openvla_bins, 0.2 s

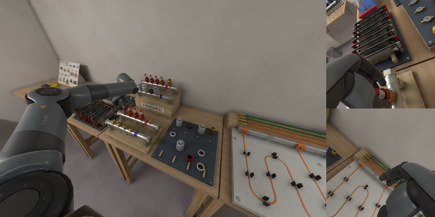R 470 83 184, 0 82 58, 38 -53 76, 96, tips 17 -13 122, 29 106 123, 6 107 125, -18 107 121. L -281 -5 774, 20 81 55, 97 -8 -24, 27, tips 17 -25 124, 25 -68 124, 6 -68 124, -13 -40 66. Base. Head 22 36. Camera 577, 0 -81 -58

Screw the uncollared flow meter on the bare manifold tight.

128 128 128 128 128 128 255 128 128 128 128 128 128 128 128 128 128 128 128 128 129 128 128 60 81 70 128 128 128 128 128 128 128 128 128 128 128 128 128 128 128 128 128
